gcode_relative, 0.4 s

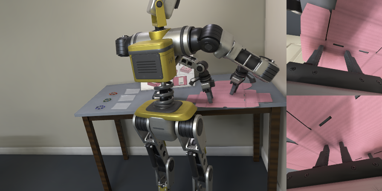R 468 -224 18, 11 36 -92, -97 25 -2, 29. L 345 -118 17, 4 -18 -98, 98 20 0, 59. Base. Camera -883 -475 571, 77 53 -35, 50 -85 -17

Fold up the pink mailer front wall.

T1 G91 G1 X-13.2 Y2.6 Z0.0 A0.3 B0.1 C1.1 S30.0
T2 G91 G1 X-18.6 Y-0.8 Z20.8 A0.0 B-1.3 C0.7 S60.4
M100 (base) -0.4 0.0 0.0
